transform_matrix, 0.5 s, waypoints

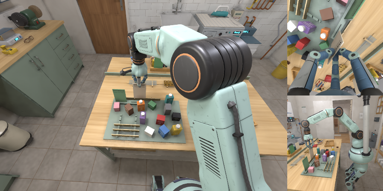R 513 260 201, -3 -1 -100, 100 1 -3, 0, tips 0 -9 147, 6 4 146, -6 4 146. Base. Camera 47 215 683, 62 3 -78, 5 -100 0
matrix: -0.008 0.999 -0.032 0.513 1.000 0.007 -0.006 0.260 -0.006 -0.032 -0.999 0.201; gripper: 0.000; thumb: 0.000 -0.009 0.147; index: 0.006 0.004 0.146; middle: -0.006 0.004 0.146
base: 0.000 0.000 0.000

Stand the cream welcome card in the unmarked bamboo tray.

matrix: -0.069 0.997 -0.021 0.506 0.997 0.068 -0.041 0.075 -0.039 -0.024 -0.999 0.273; gripper: 0.006; thumb: 0.000 0.007 0.138; index: -0.009 -0.009 0.134; middle: 0.010 -0.009 0.133
